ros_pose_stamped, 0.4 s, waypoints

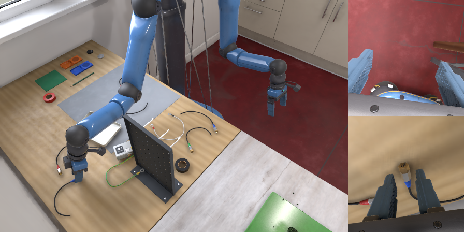R 351 -726 789, -1 -31 -95, 100 -4 0, 30. L 502 237 729, 31 1 -95, 18 -98 5, 94. Base. Camera 979 -639 1700, -56 33 -76, 53 85 -3
right_pose: {position: {x: 0.3506, y: -0.7260, z: 0.7889}, orientation: {x: 0.714, y: 0.683, z: -0.113, w: 0.109}}
right_gripper: {position: 0.0302}
left_pose: {position: {x: 0.5021, y: 0.2368, z: 0.7294}, orientation: {x: 0.983, y: 0.091, z: 0.158, w: 0.011}}
left_gripper: {position: 0.0940}
base: {forward: 0.0000, left: 0.0000, turn_left: 0.000}

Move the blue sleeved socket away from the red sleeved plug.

right_pose: {position: {x: 0.3510, y: -0.7264, z: 0.7785}, orientation: {x: 0.714, y: 0.683, z: -0.111, w: 0.105}}
right_gripper: {position: 0.0002}
left_pose: {position: {x: 0.5024, y: 0.2364, z: 0.7296}, orientation: {x: 0.983, y: 0.091, z: 0.158, w: 0.011}}
base: {forward: 0.0001, left: 0.0003, turn_left: 0.001}
